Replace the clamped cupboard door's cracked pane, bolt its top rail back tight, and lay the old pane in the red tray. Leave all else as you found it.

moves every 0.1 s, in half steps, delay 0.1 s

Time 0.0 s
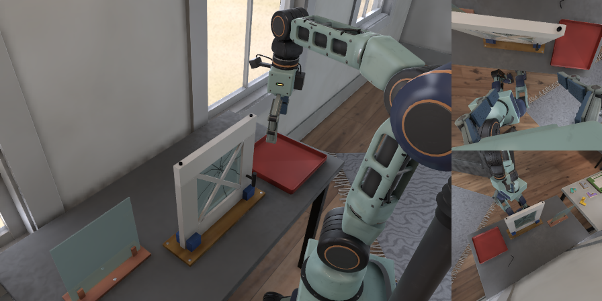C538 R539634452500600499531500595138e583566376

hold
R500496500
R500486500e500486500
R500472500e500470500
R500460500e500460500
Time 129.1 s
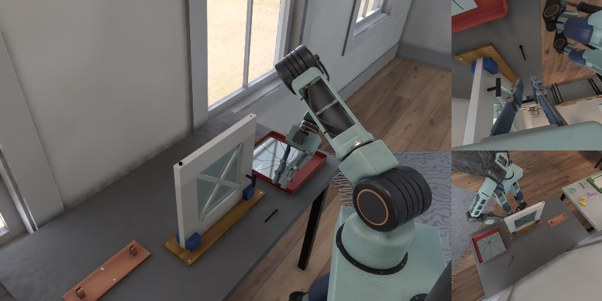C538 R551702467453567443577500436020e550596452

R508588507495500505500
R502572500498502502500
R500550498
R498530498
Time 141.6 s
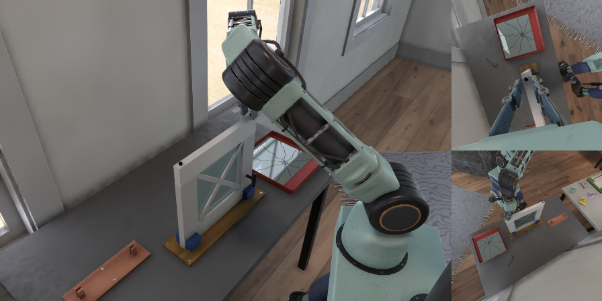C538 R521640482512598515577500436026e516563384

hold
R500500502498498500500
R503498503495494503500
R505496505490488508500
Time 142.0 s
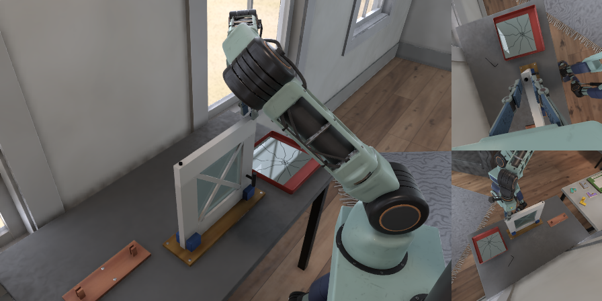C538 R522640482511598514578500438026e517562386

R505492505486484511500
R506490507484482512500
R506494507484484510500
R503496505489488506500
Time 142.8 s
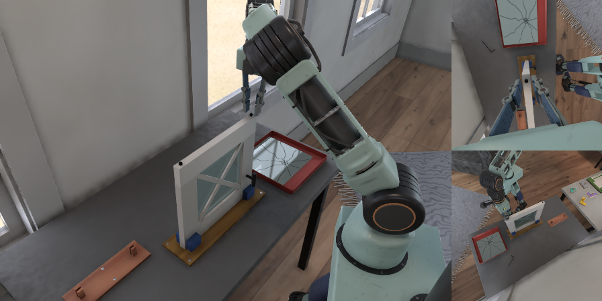C538 R523638484500600500587500451026e525558397

hold
R498506500500500500494
R496510501500500500492
R498514500
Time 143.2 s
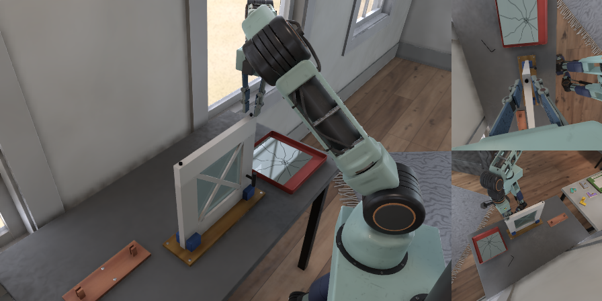C538 R523639484500600500587500451019e524558397

R500516498
R497510488
R493502479
R498500480
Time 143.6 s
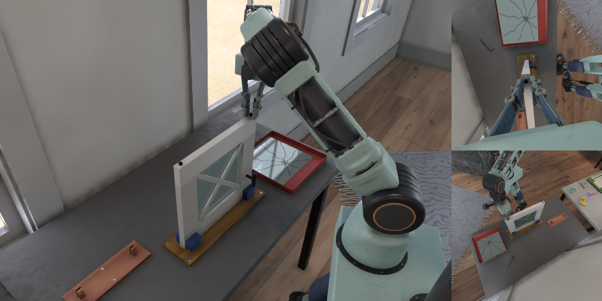C538 R522641482500600500587500451018e524558395

R509500492
R516500509
R523500522e500508520
R529500531
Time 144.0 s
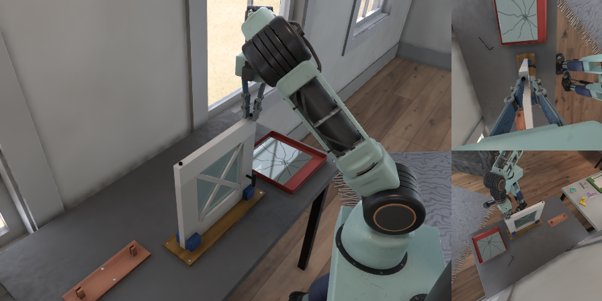C538 R523641482499600500587501451019e524557396

R526500533
R504498526
R481498514
R466500495
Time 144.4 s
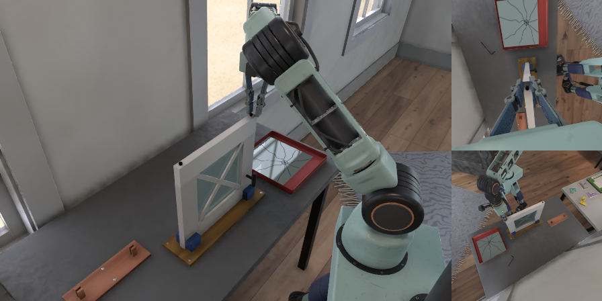C538 R524641488500600500587500451018e524560401

R471502480
R468502468
R472502467
R495500477
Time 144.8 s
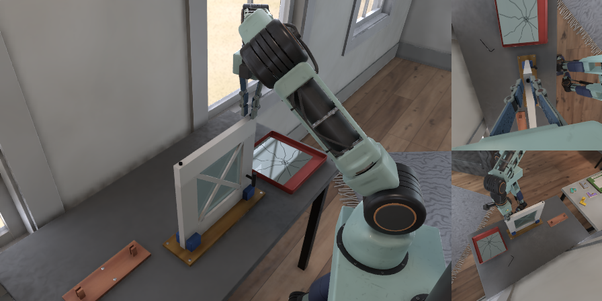C538 R520641482501600500587499451019e523559395

R520500489e506490489
R534500505
R527500519
R529500531
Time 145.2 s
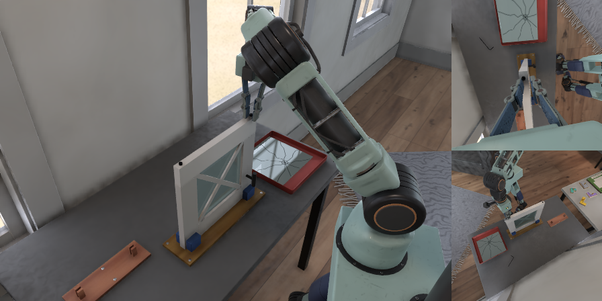C538 R523641482499600500587501451019e524557396

R526500533
R504500526
R478500513
R466500495
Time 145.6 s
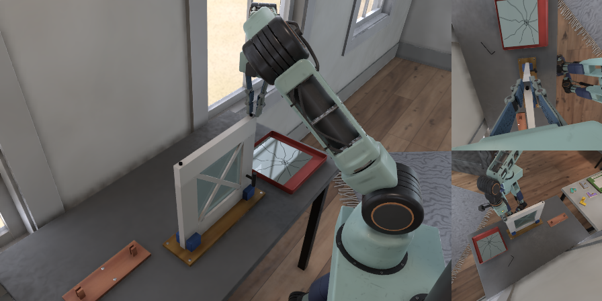C538 R524641487500600500587500451018e524560401

R471500480
R469500470
R472500467e493494469
R494500475
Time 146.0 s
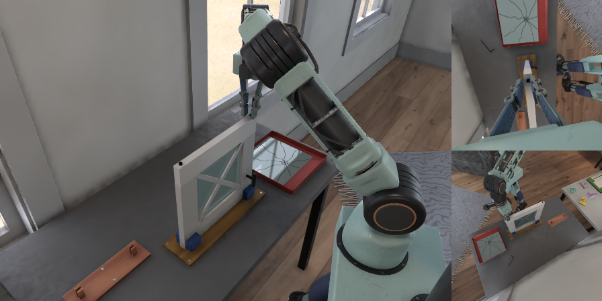C538 R521641482501600500587499451019e523559395

R518500488
R534500505
R529500520
R528500533
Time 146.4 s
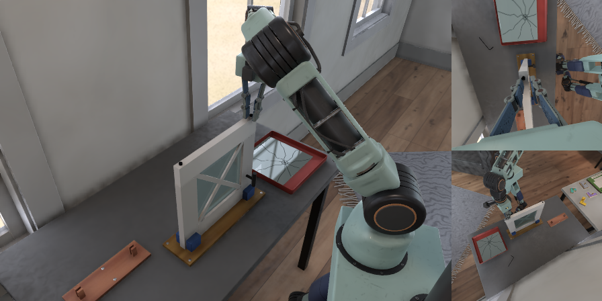C538 R523641482499600500587501451019e524557396

R526498533
R504498528
R478500513
R466502495
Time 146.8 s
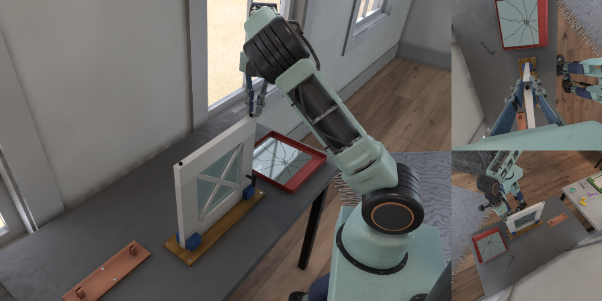C538 R524641487499600500587500451018e524559401

R471500480
R468500466e489498470
R466502454
R479502451
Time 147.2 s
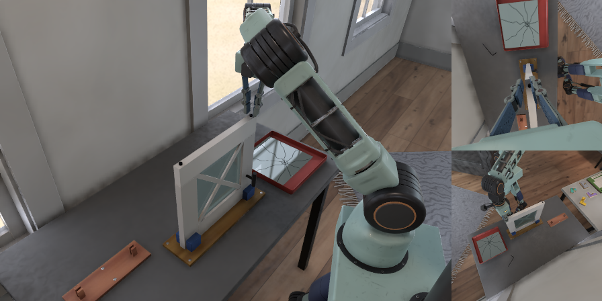C538 R521641483501600501587499451019e522559395

R514500481
R534500507
R529500520
R528500533
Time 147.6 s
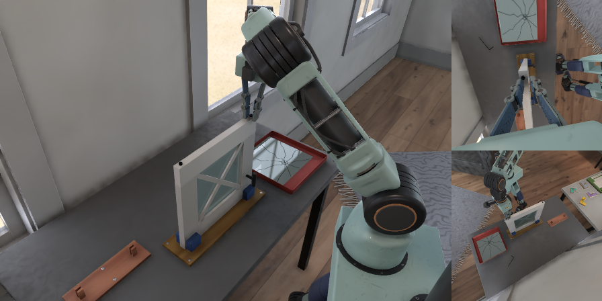C538 R523641481499600500588501452019e524557395

R530502543
R506500529
R481500514
R466500495
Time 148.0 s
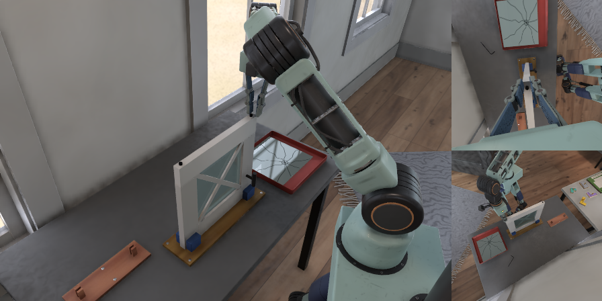C538 R524641488500600500587500451018e524559401

R471500480
R468502466e489498470
R469502462
R492502473
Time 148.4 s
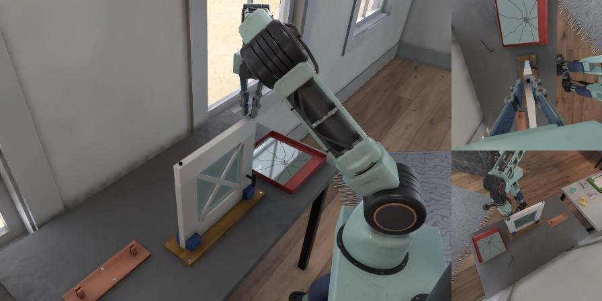C538 R521641482501600500587499451019e523559395

R518500488
R532500505
R529500520
R530500532
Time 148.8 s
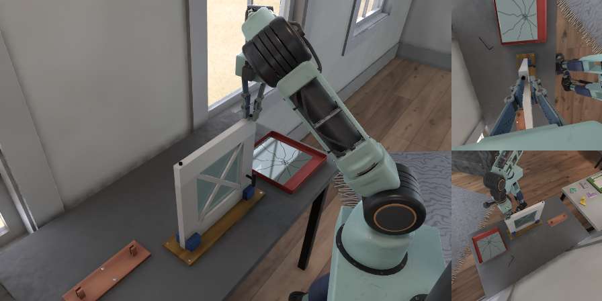C538 R523641481499600500588501452019e525557395

R531502540
R514502528
R497500513
R482500492
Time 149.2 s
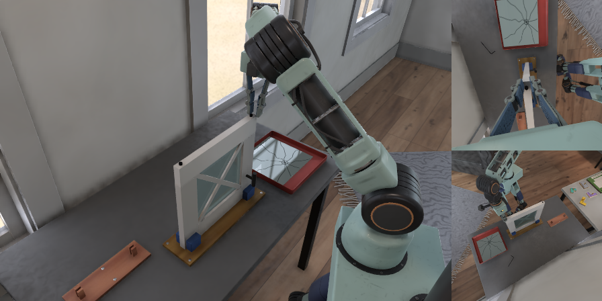C538 R526641487499600500587501451018e525559401

R479500478
R490500482
hold
R500500500
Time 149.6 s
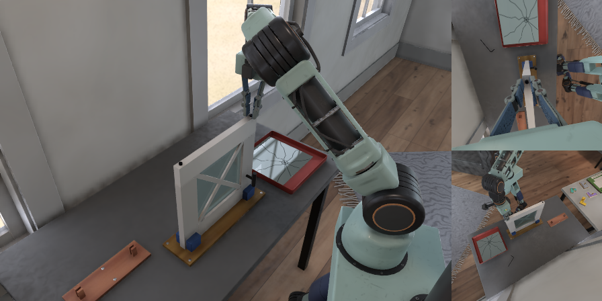C538 R523641484500600500587500451018e524558397

Re494506501
hold
hold
R500490500500500500497
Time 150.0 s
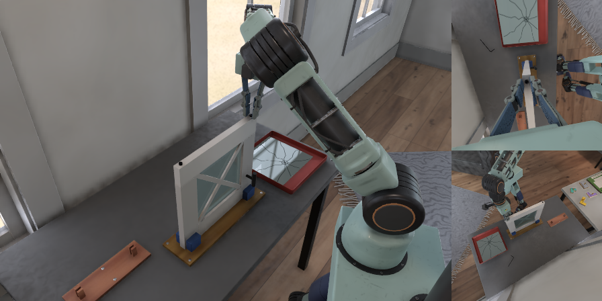C538 R523641484500600500587500451018e524559397

R500480500500500500496
R500476500
R500480500
R500488500
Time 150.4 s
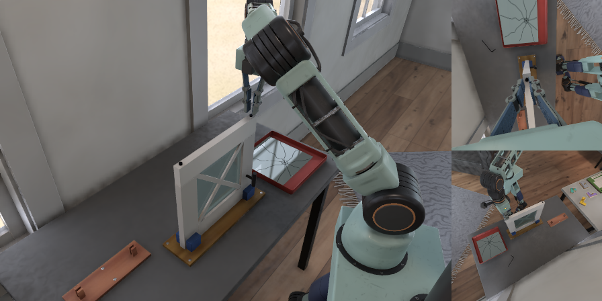C538 R523636484500600500587500451014e525557397

hold
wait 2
B500499500
B500495500
B500489500
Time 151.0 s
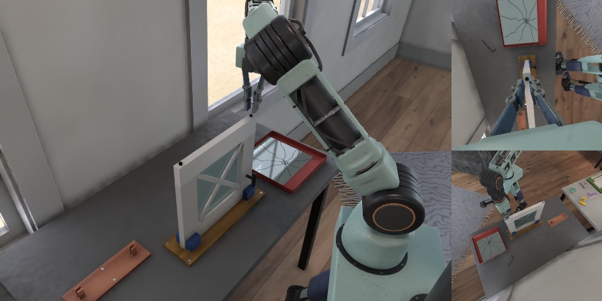C538 R523636484500600500587500451014e525557398

B500482500
B500477500
B500473500
B500470500
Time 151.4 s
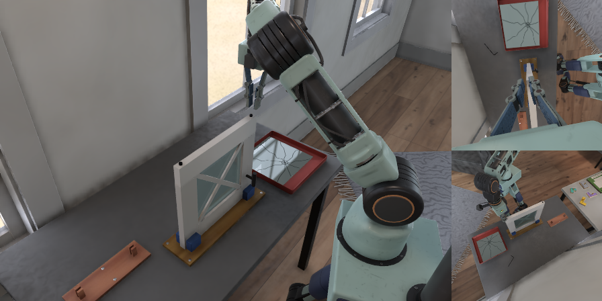C538 R525636492500600500587500451014e528557407

B500467500
B500466500
B500465500
B500465500
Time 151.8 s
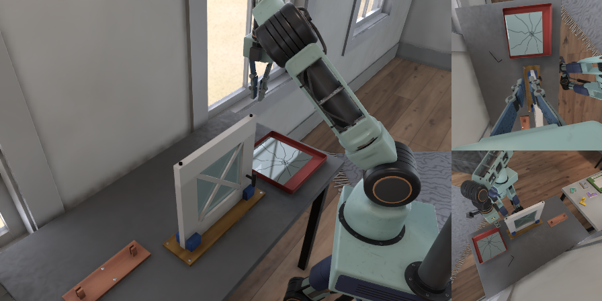C538 R530636506500600500587500451014e533557421

B500467500
B500470500
B500473500
B500477500
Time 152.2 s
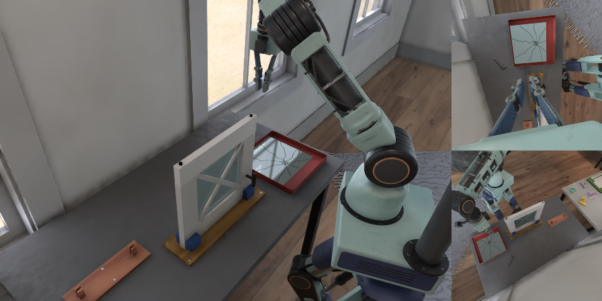C538 R534636520500600500587500451014e537557434

B500482500
B500488500
B500494500
hold
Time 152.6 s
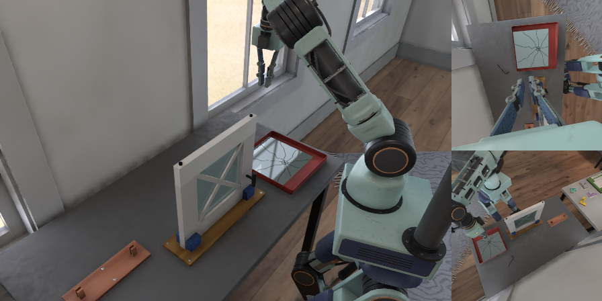C538 R537636527500600500587500451014e539557439

hold
hold
hold
hold
R498504502
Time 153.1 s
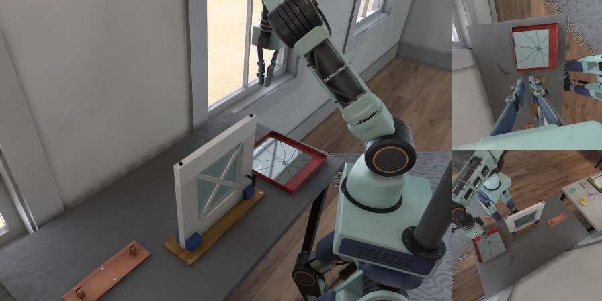C538 R537636526500600500587500451014e539557439

R495514505499498496500
R492526510498494490500e491514514
R489540517499492486500e491518523
R485554524499490484500e488526529
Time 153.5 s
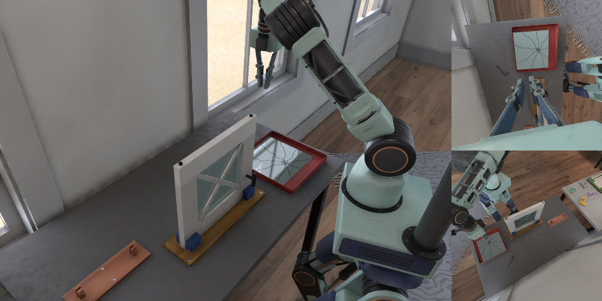C538 R535640528505600499588495453014e537560443

R479570525498486482500e486536538
R473582528498484482500e485542542
R469594529499482484500e486548548
R464606530497480486500e489554554
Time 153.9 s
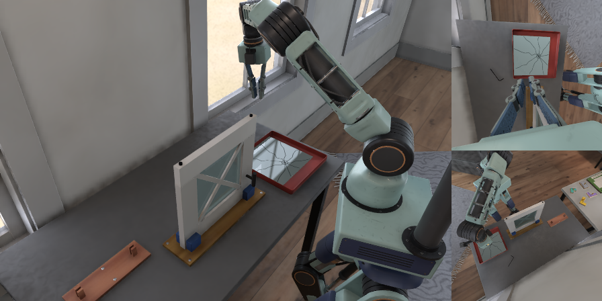C538 R530656534519598499591482463014e534570452

R457614528498480490500e494558559
R453618527499480494500e501560559
R447618522498482500500e505562560
R443616519497484507500e511562559
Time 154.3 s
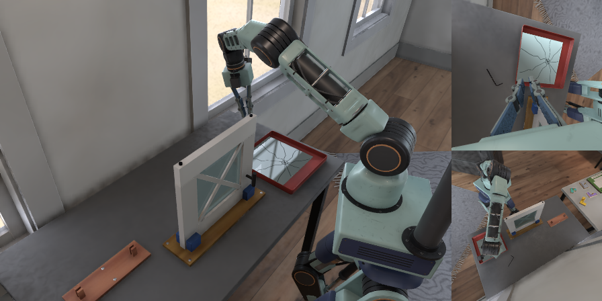C538 R521682539526596499594474478014e533584466

R440608517498486511500e519560557
R439598513499488515500e519558551
R441586513500492518500e522552544
R446572514500498520500e525548542
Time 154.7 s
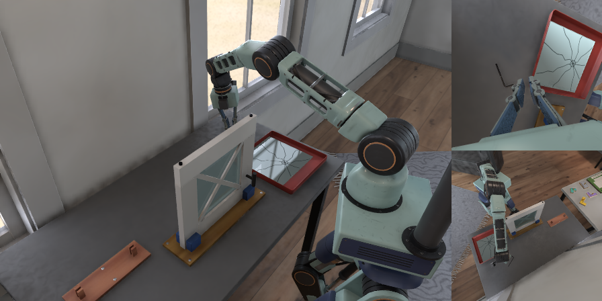C538 R508705543519598499597481487014e537598477

R450556517502500520500e526540537
R456544516502502518500e525536531
R465532516501502516500e522530524
R474522514501502514500e516520517
